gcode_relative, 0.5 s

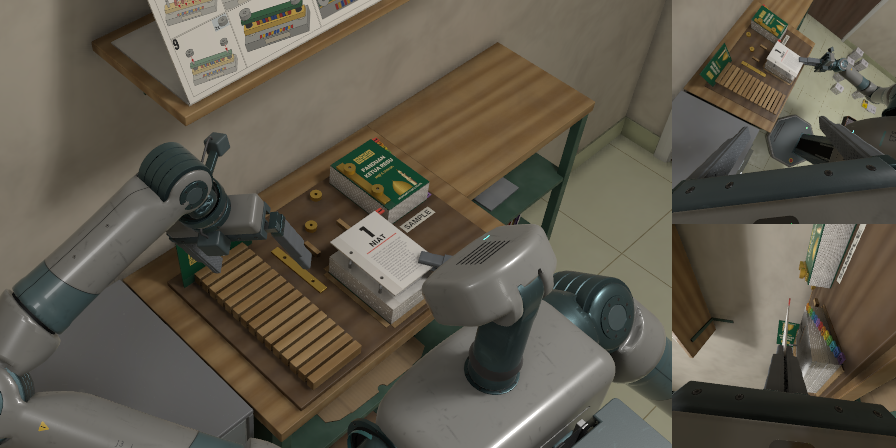R 437 -314 102, 83 55 1, 1 0 -100, 2. L 415 86 419, -4 -45 -89, -74 -59 33, 128. Base. Camera -319 632 1512, 49 -46 -74, -65 -76 5

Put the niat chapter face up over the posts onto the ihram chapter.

T1 G91 G1 X0.0 Y-0.9 Z-6.2 A0.0 B0.0 C0.0 S0.5
T2 G91 G1 X0.4 Y0.3 Z-0.2
